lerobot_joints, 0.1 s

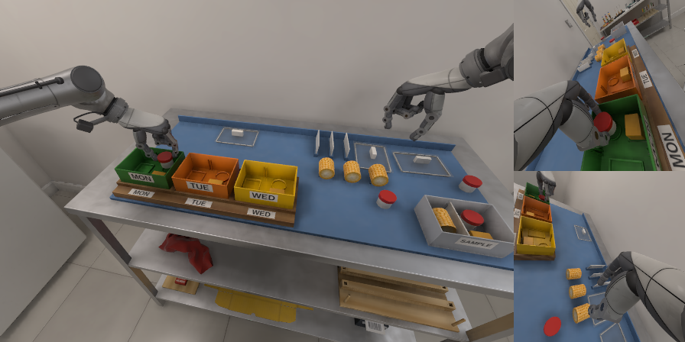R joints 52 85 -28 121 94 -71 16, 584 -335 216, 0 0 -100, 82 57 0, 27, tips 14 21 134, 16 81 135, 7 47 80, -11 43 71. L joints 71 73 -63 99 121 -58 -44, 645 266 91, 2 -8 -100, -22 97 -8, 22, tips 14 -24 134, 16 -77 135, 7 -49 67, -11 -47 60. Torso joints 632. Base. Head 0 42. Camera 139 0 487, 74 0 -67, 0 -100 0
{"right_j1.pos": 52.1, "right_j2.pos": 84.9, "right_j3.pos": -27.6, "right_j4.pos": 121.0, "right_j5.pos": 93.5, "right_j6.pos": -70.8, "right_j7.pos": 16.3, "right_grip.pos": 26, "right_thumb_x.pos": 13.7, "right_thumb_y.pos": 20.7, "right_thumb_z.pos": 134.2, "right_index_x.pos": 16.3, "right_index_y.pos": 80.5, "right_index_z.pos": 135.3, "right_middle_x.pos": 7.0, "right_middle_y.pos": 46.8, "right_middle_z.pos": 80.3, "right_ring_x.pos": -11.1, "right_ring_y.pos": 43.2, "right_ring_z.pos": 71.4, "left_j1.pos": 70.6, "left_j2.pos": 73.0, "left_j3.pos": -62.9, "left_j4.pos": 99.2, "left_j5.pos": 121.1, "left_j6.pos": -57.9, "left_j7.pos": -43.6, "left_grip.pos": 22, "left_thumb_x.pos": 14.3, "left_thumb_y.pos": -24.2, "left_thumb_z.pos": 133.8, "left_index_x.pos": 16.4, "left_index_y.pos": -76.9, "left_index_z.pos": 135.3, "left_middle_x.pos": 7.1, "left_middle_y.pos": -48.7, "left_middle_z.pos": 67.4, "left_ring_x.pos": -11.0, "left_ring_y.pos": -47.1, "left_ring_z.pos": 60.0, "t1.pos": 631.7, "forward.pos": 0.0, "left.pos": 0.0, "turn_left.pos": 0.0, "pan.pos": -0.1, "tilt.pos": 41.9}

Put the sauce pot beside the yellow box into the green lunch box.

{"right_j1.pos": 52.2, "right_j2.pos": 84.9, "right_j3.pos": -27.6, "right_j4.pos": 120.9, "right_j5.pos": 93.6, "right_j6.pos": -70.9, "right_j7.pos": 16.3, "right_grip.pos": 26, "right_thumb_x.pos": 13.4, "right_thumb_y.pos": 20.0, "right_thumb_z.pos": 134.1, "right_index_x.pos": 16.3, "right_index_y.pos": 80.5, "right_index_z.pos": 135.3, "right_middle_x.pos": 7.0, "right_middle_y.pos": 47.0, "right_middle_z.pos": 79.6, "right_ring_x.pos": -11.2, "right_ring_y.pos": 43.0, "right_ring_z.pos": 70.7, "left_j1.pos": 70.5, "left_j2.pos": 72.9, "left_j3.pos": -64.5, "left_j4.pos": 99.2, "left_j5.pos": 121.1, "left_j6.pos": -56.3, "left_j7.pos": -44.5, "left_grip.pos": 7, "left_thumb_x.pos": 14.3, "left_thumb_y.pos": -34.3, "left_thumb_z.pos": 131.9, "left_index_x.pos": 17.6, "left_index_y.pos": -66.1, "left_index_z.pos": 133.2, "left_middle_x.pos": 7.1, "left_middle_y.pos": -47.9, "left_middle_z.pos": 68.0, "left_ring_x.pos": -11.0, "left_ring_y.pos": -47.2, "left_ring_z.pos": 60.0, "t1.pos": 630.7, "forward.pos": 0.0, "left.pos": 0.0, "turn_left.pos": 0.0, "pan.pos": -0.1, "tilt.pos": 41.9}
